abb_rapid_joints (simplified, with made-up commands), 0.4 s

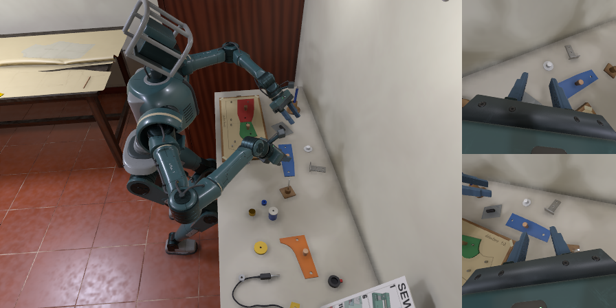R joints 87 76 -86 124 -106 46 23, 489 -234 135, 62 39 -68, 53 -85 0, 44. L joints 87 30 -90 96 -118 48 36, 585 7 111, 56 -46 -68, -64 -77 -1, 44. Torso joints 257. Base. Camera 277 -1022 979, 1 69 -72, 100 -6 -5
T_ROB_R: MoveAbsJ [86.8,76.1,-85.8,124.1,-106.3,46.2,22.7], v10, fine, tool0;
T_ROB_R: g_MoveTo 43.5;
T_ROB_L: MoveAbsJ [87.3,30.4,-90.0,96.3,-118.4,48.4,36.2], v10, fine, tool0;
T_ROB_L: g_MoveTo 44.0;
Set_torso [257.4];
Set_base [0.0,0.0,0.0];

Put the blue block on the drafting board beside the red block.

T_ROB_R: MoveAbsJ [86.8,81.5,-83.6,121.1,-111.6,50.4,31.3], v300, fine, tool0;
T_ROB_L: MoveAbsJ [84.4,23.2,-91.8,85.7,-126.6,48.0,44.9], v150, fine, tool0;
Set_base [-0.2,-0.2,0.0];
